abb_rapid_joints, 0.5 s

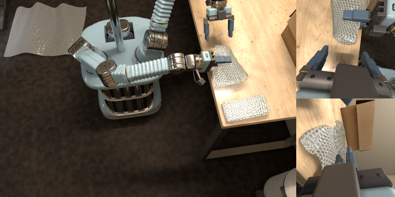R joints -32 71 74 57 -57 27 -101, 380 470 917, 0 99 -16, -1 16 99, 9. L joints -2 -37 -15 94 -16 79 -24, 259 458 934, 62 0 -79, 0 -100 0, 94. Torso joints 242. Camera 950 89 1930, -40 2 -91, 14 99 -4
T_ROB_R: MoveAbsJ [-31.8,71.3,73.9,56.7,-56.8,26.8,-100.7], vmax, fine, tool0;
T_ROB_R: g_MoveTo 8.7;
T_ROB_L: MoveAbsJ [-1.9,-37.3,-15.0,94.4,-16.3,79.4,-23.7], vmax, fine, tool0;
T_ROB_L: g_MoveTo 93.6;
Set_torso [241.7];

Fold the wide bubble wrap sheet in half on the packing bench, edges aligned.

T_ROB_R: MoveAbsJ [-31.1,69.5,74.2,57.2,-55.6,27.5,-98.5], vmax, fine, tool0;
T_ROB_R: g_MoveTo 5.4;
T_ROB_L: MoveAbsJ [-1.8,-36.0,-15.0,91.5,-16.3,83.5,-24.5], vmax, fine, tool0;
